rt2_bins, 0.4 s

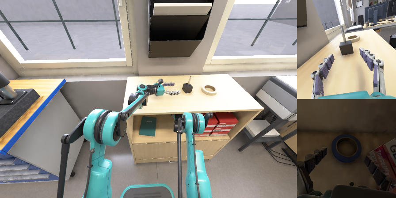R 806 -325 43, 71 -19 -68, -26 -97 0, 116. L 692 -232 463, 26 -95 -16, -97 -26 0, 85. Camera 59 -6 966, 72 -3 -69, -5 -100 0

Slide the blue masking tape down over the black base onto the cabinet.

0 157 121 117 128 128 128 0 128 128 128 128 128 128 68
